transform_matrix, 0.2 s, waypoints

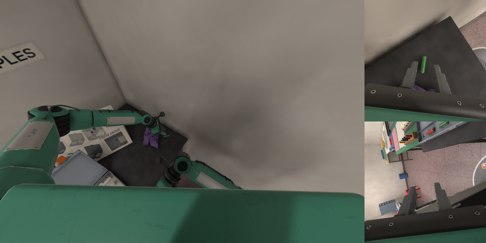R 166 127 213, -64 58 -50, 46 -23 -86, 36. L 599 143 75, 11 -45 -89, -97 -25 1, 30. Base. Camera 130 3 819, 60 1 -80, 2 -100 0
right matrix: 0.611 0.463 -0.642 0.166 0.782 -0.227 0.580 0.127 0.123 -0.857 -0.501 0.213; gripper: 0.036
left matrix: 0.228 -0.967 0.112 0.599 -0.858 -0.254 -0.447 0.143 0.461 0.006 -0.887 0.075; gripper: 0.030
base: 0.000 0.000 0.000

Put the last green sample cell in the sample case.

right matrix: 0.611 0.463 -0.642 0.166 0.782 -0.227 0.580 0.126 0.123 -0.857 -0.501 0.213
left matrix: 0.212 -0.971 0.110 0.607 -0.859 -0.239 -0.452 0.139 0.465 0.001 -0.885 0.053
